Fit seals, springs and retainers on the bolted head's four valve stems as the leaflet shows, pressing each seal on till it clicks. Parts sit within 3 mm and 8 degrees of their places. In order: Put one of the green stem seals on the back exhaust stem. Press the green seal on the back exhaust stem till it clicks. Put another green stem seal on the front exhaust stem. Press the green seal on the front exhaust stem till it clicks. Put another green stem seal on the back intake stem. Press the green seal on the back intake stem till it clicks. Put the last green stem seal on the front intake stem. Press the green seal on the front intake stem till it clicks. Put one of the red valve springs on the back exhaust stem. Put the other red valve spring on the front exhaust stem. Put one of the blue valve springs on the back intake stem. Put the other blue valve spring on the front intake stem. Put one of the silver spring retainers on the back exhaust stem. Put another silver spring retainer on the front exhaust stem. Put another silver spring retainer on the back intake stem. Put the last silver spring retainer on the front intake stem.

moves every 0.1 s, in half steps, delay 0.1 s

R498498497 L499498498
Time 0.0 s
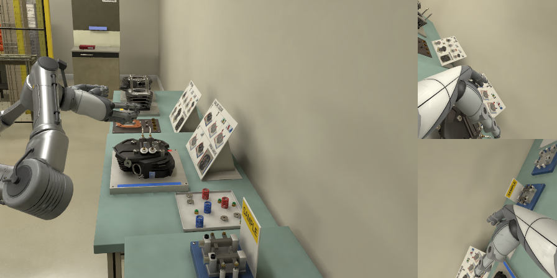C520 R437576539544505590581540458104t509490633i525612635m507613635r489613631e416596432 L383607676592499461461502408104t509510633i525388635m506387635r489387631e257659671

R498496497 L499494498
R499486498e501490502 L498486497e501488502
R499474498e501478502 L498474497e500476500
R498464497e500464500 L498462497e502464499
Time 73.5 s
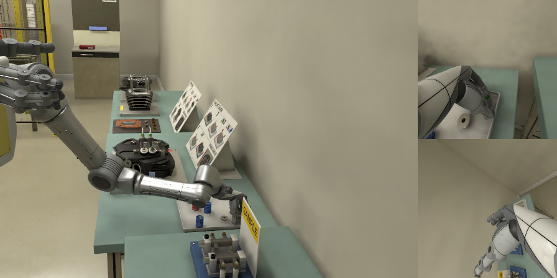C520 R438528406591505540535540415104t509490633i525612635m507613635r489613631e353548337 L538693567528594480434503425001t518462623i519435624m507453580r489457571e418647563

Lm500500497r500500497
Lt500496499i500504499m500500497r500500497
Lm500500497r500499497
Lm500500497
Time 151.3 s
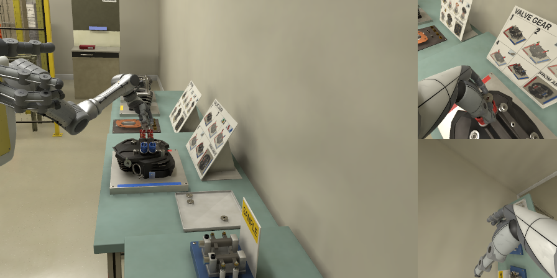C520 R438528406591505540535540415104t509490633i525612635m507613635r489613631e353549337 L438648695542576451474458413012t516469622i518430624m507453574r489455567e373619620

L499504496
L498502497
hold
hold
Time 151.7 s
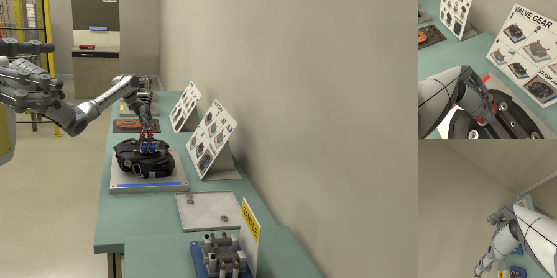C520 R438528406591505540535540415104t509490633i525612635m507613635r489613631e353549337 L438650695542576451474459413012t516469622i518430624m507453574r489455567e373620619

hold
L498502497503502500500
L498508494504502499500
L499510491504500499500
L500508493503500500500
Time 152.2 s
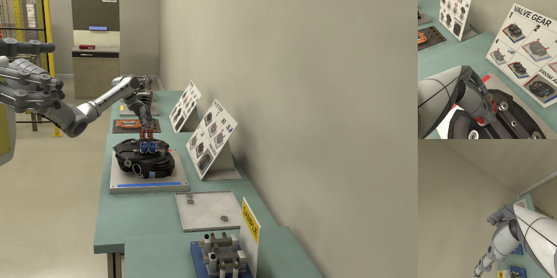C520 R438528406591505540535540415104t509490633i525612635m507613635r489613631e353549337 L438651694542577452474460412012t516469622i518430624m507453574r489455567e372621618

L499504496503500500500
L498502497
hold
hold
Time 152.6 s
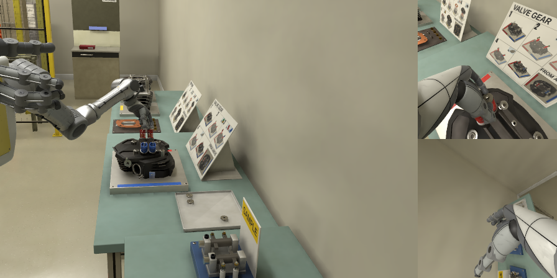C520 R438528406591505540535540415104t509490633i525612635m507613635r489613631e353549337 L439652693542578454474462411012t516469622i518430624m507453574r489455567e371623617

hold
Lt500499500i500501500
Lt500499500i500501500
Lt500501500i500499500
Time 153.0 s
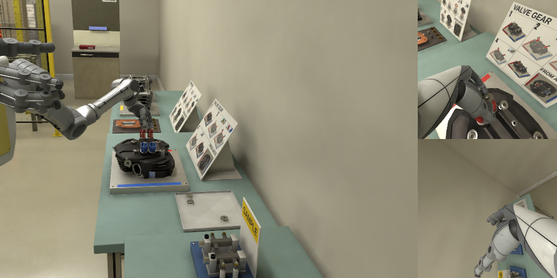C520 R438528406591505540535540415104t509490633i525612635m507613635r489613631e353549337 L439653693542578454474461411012t516469622i518430624m507453574r489455567e371623617

hold
Lt500502500i500499500
Li500498500
Lt499503500i499496500
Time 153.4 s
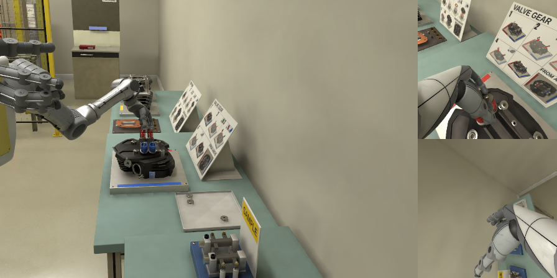C520 R438528406591505540535540415104t509490633i525612635m507613635r489613631e353549337 L439653693542578454474461411014t516471622i518429624m507453574r489455567e371623617

Lm500500503r500501502
Lm500500504r500501503
Lt500501500m500500504r500501504
Lm500500503
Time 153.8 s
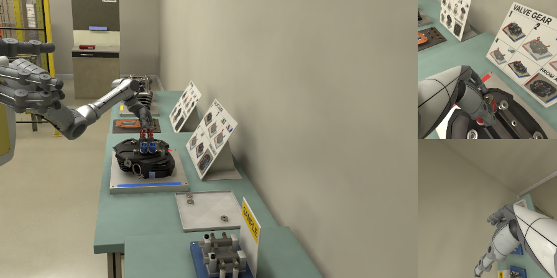C520 R438528406591505540535540415104t509490633i525612635m507613635r489613631e353549337 L439653693542578454474461411018t516473622i517425624m507453578r489456569e371623617

hold
hold
L496484505
L496470512
L503452510
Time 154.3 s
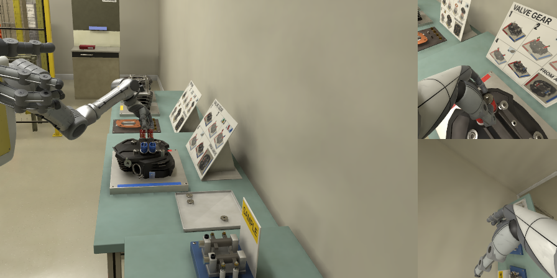C520 R438528406591505540535540415104t509490633i525612635m507613635r489613631e353549337 L438652694542578454474461412018t516473622i517425624m507453580r489457571e372623617

L512442499503500500500
L530448466506500501500
L547460435508502501500
L558476412508502501500
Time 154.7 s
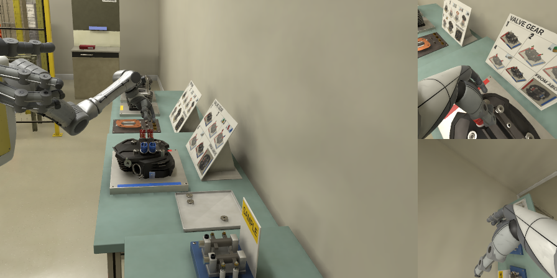C520 R438528406591505540535540415104t509490633i525612635m507613635r489613631e353549337 L442642693542579455474463411019t516474622i517425624m507453580r489457571e373620619

L562488404508502501500
L562498402508502501500
L561502403508502501500
L561506403508502501500
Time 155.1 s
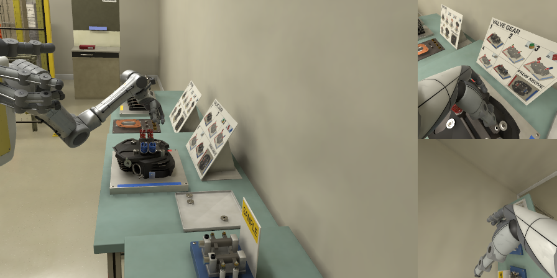C520 R438528406591505540535540415104t509490633i525612635m507613635r489613631e353549337 L454639675540583461474469408019t516474622i517425624m507453580r489457571e375630611

L561510400508504501500
L560512398508504501500
L560514401508502501500
L558516402508502501500e524528461
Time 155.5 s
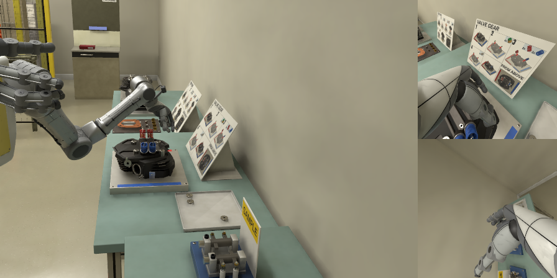C520 R438528406591505540535540415104t509490633i525612635m507613635r489613631e353549337 L467641655538586467474476407019t516474622i517425624m507453580r489457571e380638602

L556518403508502501500
L555520402510502500500
L556522403510502500500
L558524402508502501500
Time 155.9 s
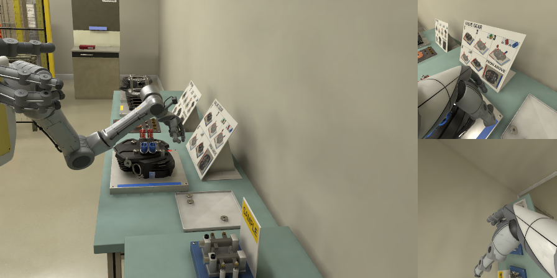C520 R438528406591505540535540415104t509490633i525612635m507613635r489613631e353548337 L479646635537589473473482405019t516474622i517425624m507453580r489457571e385644594

L558526402510502503500
L556528403510502503500
L555530405510502500500e532516455
L553532406510502500500
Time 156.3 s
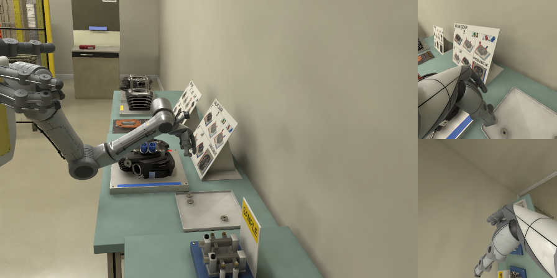C520 R438528406591505540535540415104t509490633i525612635m507613635r489613631e353548337 L491651615535591479473489404019t516474622i517425624m507453580r489457571e393649583

L553536406510502500500
L553540408508502501500
L553544408510502503500
L551548410510502503500e534506451
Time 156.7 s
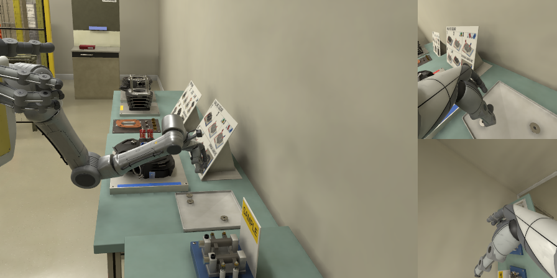C520 R438528406591505540535540415104t509490633i525612635m507613635r489613631e353548337 L503659596534593486472496404019t516474622i517425624m507453580r489457571e399652573

L549552414510502500500
L542560424507502500500
L535564436504502499500
L525560455
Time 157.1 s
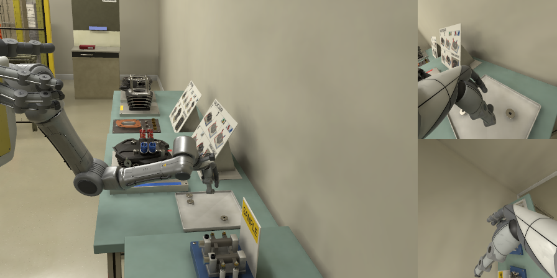C520 R438528405591505540535540415104t509490633i525612635m507613635r489613631e353548337 L513670579532594492470502404019t516474622i517425624m507453580r489457571e406653563

L513550476502500499500
L504534492
L499520498
L498508501
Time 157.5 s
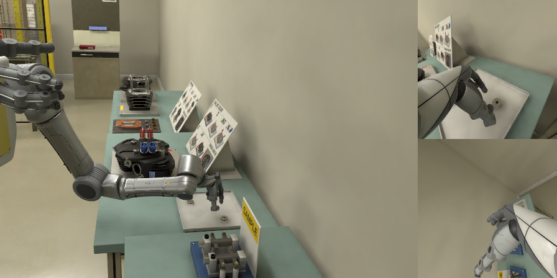C520 R438528405591505540535540415104t509490633i525612635m507613635r489613631e353548337 L517681572532595493470503405019t516474622i517425624m507453580r489457571e407654558

hold
hold
hold
L507510503
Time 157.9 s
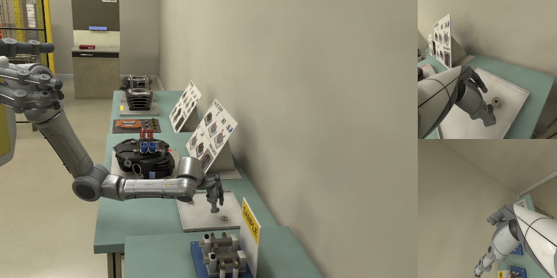C520 R438528405591505540535540415104t509490633i525612635m507613635r489613631e353548337 L517683572532594493470503405019t516474622i517425624m507453580r489457571e406654557

L515524504e515494504
L520534503
L520538503
L513538501
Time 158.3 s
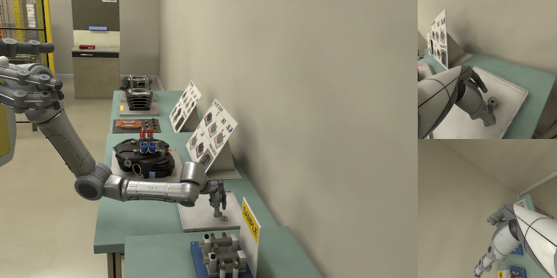C520 R438528405591505540535540415104t509490633i525612635m507613635r489613631e353548337 L520688573532594493470503405019t516474622i517425624m507453580r489457571e408653558

L504530499
L500520500
L498510501
hold
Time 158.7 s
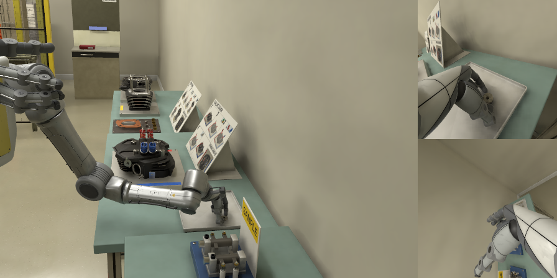C520 R438528405591505540535540415104t509490633i525612635m507613635r489613631e353548337 L522694573532594493470503405018t516473622i517425624m507453580r489457571e409653557

hold
Lt500499500i500502500
Lt501495500i501505500
Li501505500
Li501505500
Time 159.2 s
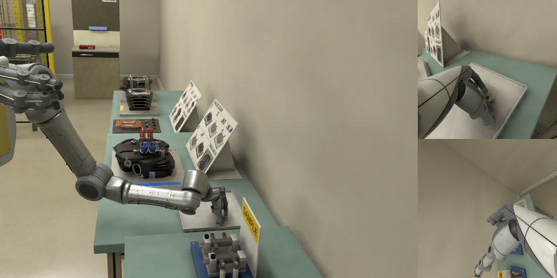C520 R438528405591505540535540416104t509490633i525612635m507613635r489613631e353548337 L522694573532594493470503405014t516471622i518428624m507453580r489457571e409653557

Lt500499501i500505500
Lt500498500i500503499r500500499
Lm500500498r500500498
Lm500500497r500500497
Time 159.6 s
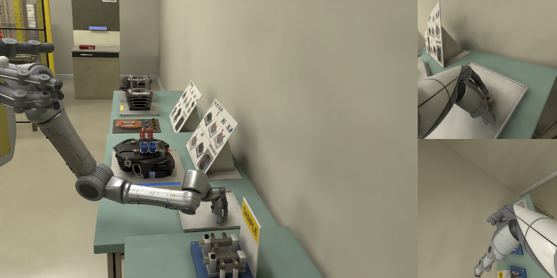C520 R438528405591505540535540416104t509490633i525612635m507613635r489613631e353548337 L522694573532594493470503405012t516469622i518430624m507453580r489457571e409653557

Lm500500497
Lm500500497r500499498
hold
L498498501
L498486501
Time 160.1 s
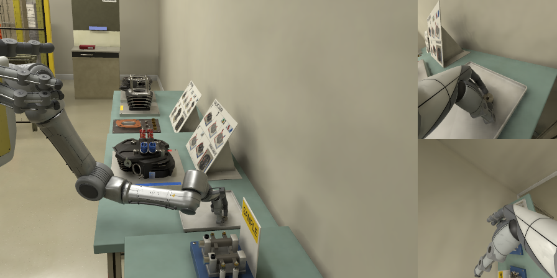C520 R438528405591505540535540416104t509490633i525612635m507613635r489613631e353548337 L522694573532594493470503405012t516469622i518430624m507453575r489456567e409653557

L495468503
L489444513
L480430527497498500500
L466422546496498501500e488496535
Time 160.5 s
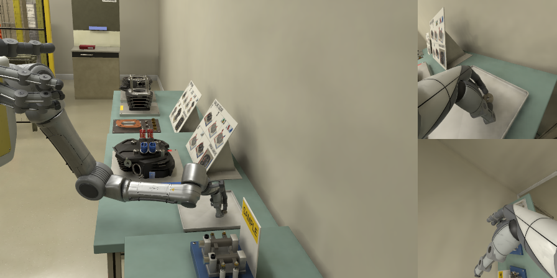C520 R438528405591505540535540416104t509490633i525612635m507613635r489613631e353548337 L521687575532594493470503405012t516469622i518430624m507453575r489456567e409653558

L455424561493496500500e481496546
L447430574493496500500
L445436578490496500500
L443442582490494500500
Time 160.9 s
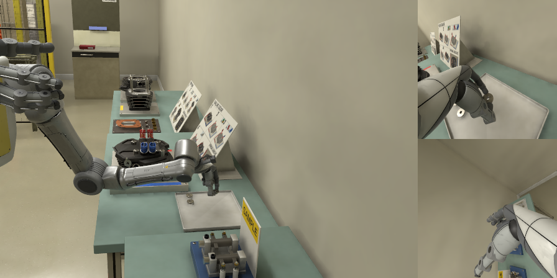C520 R438528406591505540535540416104t509490633i525612635m507613635r489613631e353548337 L512672587533594489473499404012t516469622i518430624m507453575r489456567e404653566

L440444585490494500500
L438450586488494501500e472488550
L437452587488494501500e473484551
L438456588490494500500e473484549
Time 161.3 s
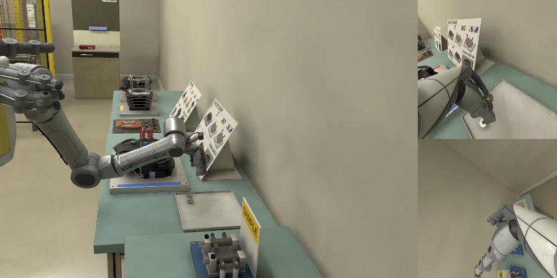C520 R438528406591505540535540416104t509490633i525612635m507613635r489613631e353548337 L500662604534593483477491403012t516469622i518430624m507453575r489456567e398652575

L438456588490494500500e474484546
L437460587490494500500e474482546
L437460587491494501500
L435464588491494501500
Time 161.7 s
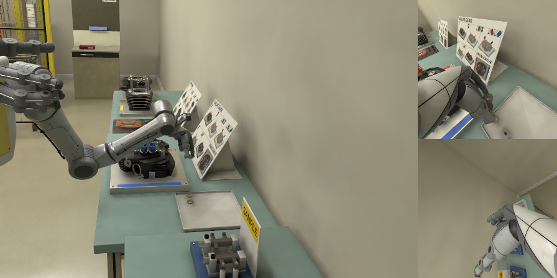C520 R438528406591505540535540416104t509490633i525612635m507613635r489613631e353548337 L487653622535591478481484403012t516469622i518430624m507453575r489456567e391648585

L433464589490494500500
L433466589490494500500
L433468589490494500500
L433470589490494500500
